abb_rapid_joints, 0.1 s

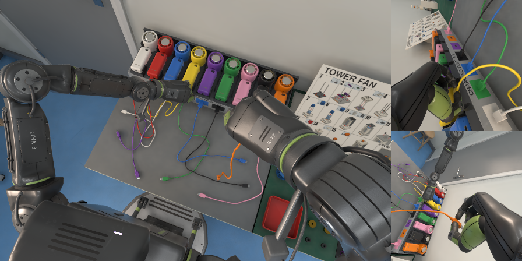R joints 147 46 -76 87 123 -94 -26, 341 -179 545, 52 -10 -85, 21 98 1, 1, tips 20 35 107, 18 57 108, 7 45 63, -10 43 56, -22 42 51. L joints 123 22 -145 102 158 6 -92, 570 55 95, 68 1 -74, 0 100 1, 2, tips 18 -35 106, 19 -59 108, 6 -45 62, -10 -42 56, -22 -42 51. Torso joints 332. Base. Camera 167 -133 951, 30 10 -95, 35 -94 1
T_ROB_R: MoveAbsJ [146.7,46.2,-75.7,87.3,122.9,-94.0,-26.1], vmax, fine, tool0;
T_ROB_R: g_MoveTo 1.2;
T_ROB_R: Set_thumb [20.3,35.1,106.8];
T_ROB_R: Set_index [18.4,57.5,107.8];
T_ROB_R: Set_middle [6.5,45.0,62.6];
T_ROB_R: Set_ring [-10.0,42.8,56.0];
T_ROB_R: Set_little [-21.8,41.6,51.2];
T_ROB_L: MoveAbsJ [122.9,22.0,-145.3,101.9,157.6,6.4,-91.8], vmax, fine, tool0;
T_ROB_L: g_MoveTo 1.6;
T_ROB_L: Set_thumb [17.8,-35.2,105.9];
T_ROB_L: Set_index [18.9,-58.8,108.1];
T_ROB_L: Set_middle [6.1,-44.8,62.5];
T_ROB_L: Set_ring [-10.4,-42.2,56.2];
T_ROB_L: Set_little [-21.9,-41.6,51.3];
Set_torso [332.2];
Set_base [0.0,0.0,0.0];

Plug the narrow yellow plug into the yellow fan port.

T_ROB_R: MoveAbsJ [146.7,47.0,-75.4,87.3,123.1,-94.7,-26.6], vmax, fine, tool0;
T_ROB_R: g_MoveTo 0.6;
T_ROB_R: Set_thumb [21.4,46.1,101.8];
T_ROB_R: Set_index [21.3,45.6,100.0];
T_ROB_R: Set_middle [6.5,44.3,62.7];
T_ROB_R: Set_ring [-10.1,43.0,55.8];
T_ROB_R: Set_little [-21.1,40.8,51.8];
T_ROB_L: MoveAbsJ [122.8,21.9,-145.2,101.6,157.5,6.3,-91.7], vmax, fine, tool0;
T_ROB_L: g_MoveTo 0.0;
T_ROB_L: Set_thumb [18.8,-42.2,102.9];
T_ROB_L: Set_index [19.9,-51.8,104.1];
T_ROB_L: Set_middle [6.1,-44.8,62.4];
T_ROB_L: Set_ring [-10.4,-42.7,55.4];
T_ROB_L: Set_little [-21.2,-40.8,52.0];
Set_base [0.1,0.0,0.0];
